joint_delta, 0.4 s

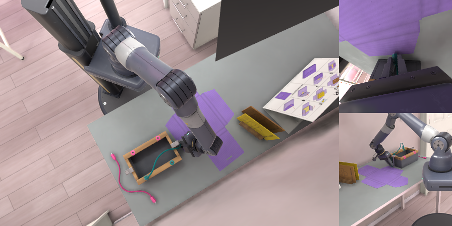R joints 26 65 70 -21 70 109, 427 -266 31, -50 -13 -86, 74 -58 -34, 14. Torso joints 496. Camera 396 -321 1142, -7 16 -99, 94 35 -1

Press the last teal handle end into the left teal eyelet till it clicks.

R500495500501505498486
